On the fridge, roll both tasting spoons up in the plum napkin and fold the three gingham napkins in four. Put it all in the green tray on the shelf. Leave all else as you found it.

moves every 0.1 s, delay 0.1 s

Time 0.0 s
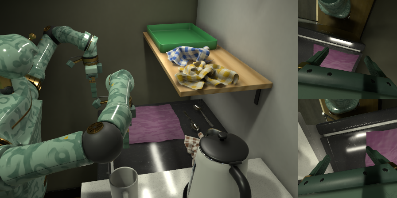C529 R475644432500600499478501598110e473591360 L437631499499600499479500598110e384579548

hold
R498500500 B501500500
R496499499 B503500500
R494499498 B505500500
R492500498 B508500500
R489500498 L499499499 B511500500
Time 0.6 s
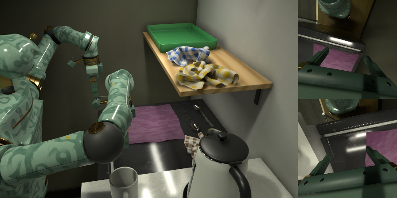C529 R474644432500600499478501598110e475591360 L438631499499600499479500598110e386579549

R487500497 B513500500
R487499497 B514500500
R485499496 B515500500
R484499496 B516500500
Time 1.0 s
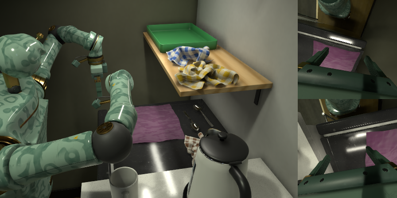C529 R474644432500600499478501598110e480591360 L443631500499600499479500598110e392579550

R485500497 B515500500
R486500497 B514500500
R486500497 B513500500
R488499497 L499499500 B512500500
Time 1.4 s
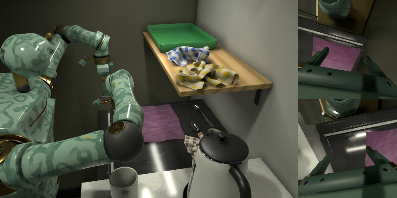C529 R474644432500600499478501598110e486591361 L449631502499600499479500598110e398579551

R491499498 B509500500
R493499498 B507500500
R495499499
hold
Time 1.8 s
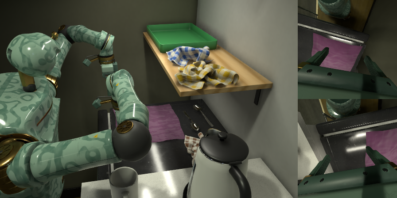C529 R475644432500600499478501598110e489591361 L453630503499600499479500598110e401579552

hold
hold
hold
hold
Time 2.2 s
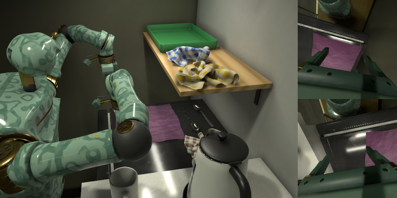C529 R474644432500600499478501598110e489591362 L453631503499600499479500598110e401579552

R499498500 L500502500
Re501502500 L500506500e504510502
Re502505501 L500511500e506518504
Re504507501 L501514500e506523505
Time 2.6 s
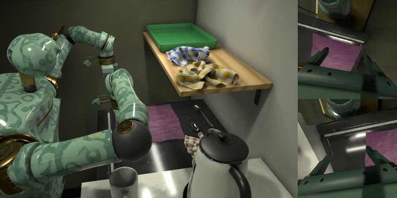C529 R474644432500600499478501598110e490592362 L453633503499600499479500598110e402583553

Re504507501 L501516500e506524504
Re504509502 L499518500e506527505
Re504509502 L499517500500500501500e506526505
Re504508502 L499516499e507524504
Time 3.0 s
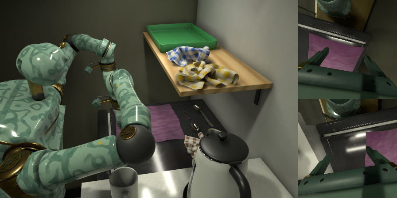C529 R474644433500600499478501598110e491596362 L453641503499600499479500598110e404593555

L499515499500500500500e506522504
R499500500 L499511500e504517504
R499500500 L498506499e504512503
L498501499e501507503
